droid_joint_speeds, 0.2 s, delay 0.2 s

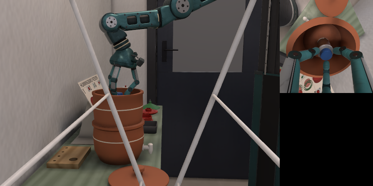R joints 0 58 26 4 -113 7, 619 4 251, 19 -1 -98, 97 -12 19, 42, tips 0 -30 152, 25 15 152, -25 14 152. Torso joints 831. Base. Camera 857 1001 418, -30 -94 -17, -95 31 -1

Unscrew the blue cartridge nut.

[0.18, -0.14, 0.20, 0.97, 0.52, 1.97, 0.72, 0.000, 0.000, 0.000, 0.000, 0.000, 0.000, 0.000, 0.000, 0.000, 0.000, 0.000, 0.000, 0.00]
